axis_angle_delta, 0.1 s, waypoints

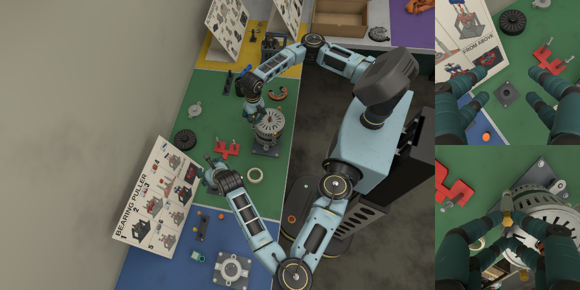R 457 -19 172, -8 4 -100, -51 -86 1, 7, tips 19 -11 131, 19 12 131, -19 6 130, -19 -5 130. L 495 298 235, 61 -28 -74, -42 -91 0, 47, tips 19 32 131, 19 -32 131, -19 -32 131, -19 32 131. Base. Camera 168 585 1198, 32 -36 -88, -87 -48 -12

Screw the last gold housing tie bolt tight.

right position: -0.5 0.2 0.2; rotation: -0.13 0.19 0.97 0.8; gripper: 2.4; thumb: -0.1 -0.9 0.0; index: 0.0 0.9 -0.1; middle: 0.0 1.1 0.0; ring: 0.0 -1.3 0.0
left position: -0.1 0.1 0.0; rotation: 0.50 0.15 -0.85 0.9; thumb: 0.0 0.0 0.0; index: 0.0 0.0 0.0; middle: 0.0 0.0 0.0; ring: 0.0 0.0 0.0
